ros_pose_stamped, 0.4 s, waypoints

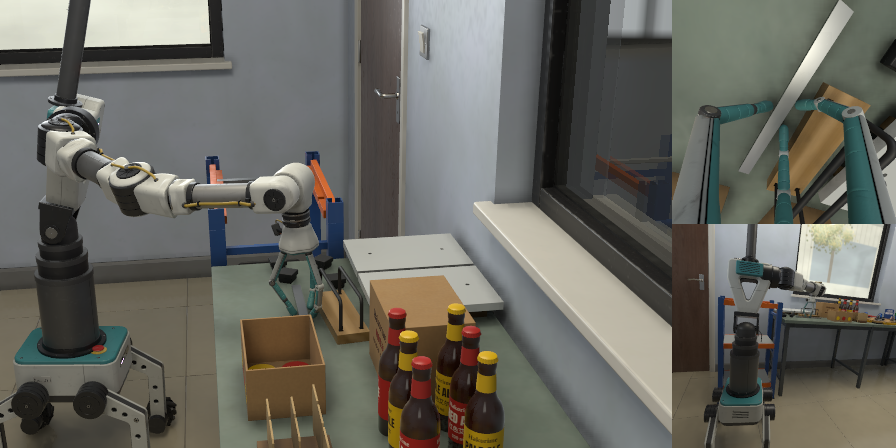R 712 -583 773, 7 1 -100, 99 14 7, 37, tips 0 -25 199, 22 12 200, -22 12 200. Base. Camera 780 -2382 1620, 0 94 -34, 100 0 -1
pose: {position: {x: 0.7117, y: -0.5833, z: 0.7727}, orientation: {x: 0.654, y: 0.756, z: 0.026, w: 0.023}}
gripper: {position: 0.0374}
thumb: {thumb_x: 0.0000, thumb_y: -0.0246, thumb_z: 0.1988}
index: {index_x: 0.0222, index_y: 0.0124, index_z: 0.1997}
middle: {middle_x: -0.0220, middle_y: 0.0123, middle_z: 0.1995}
base: {forward: 0.0000, left: 0.0000, turn_left: 0.000}

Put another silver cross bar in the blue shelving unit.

pose: {position: {x: 0.7123, y: -0.5835, z: 0.7707}, orientation: {x: 0.652, y: 0.758, z: 0.027, w: 0.023}}
gripper: {position: 0.0288}
thumb: {thumb_x: 0.0000, thumb_y: -0.0212, thumb_z: 0.1998}
index: {index_x: 0.0172, index_y: 0.0104, index_z: 0.1997}
middle: {middle_x: -0.0185, middle_y: 0.0108, middle_z: 0.1995}
base: {forward: 0.0000, left: 0.0002, turn_left: 0.000}
